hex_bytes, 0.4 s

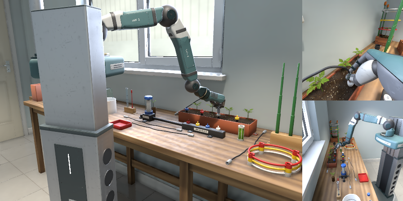R 369 329 1254, 27 75 60, 93 -5 -37, 0, tips 16 38 124, 17 56 125, 6 44 64. Base. Camera 459, -1 22 98, 100 2 0

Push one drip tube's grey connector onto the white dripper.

78B809854800800800FF0800800800800800800800800800800800800
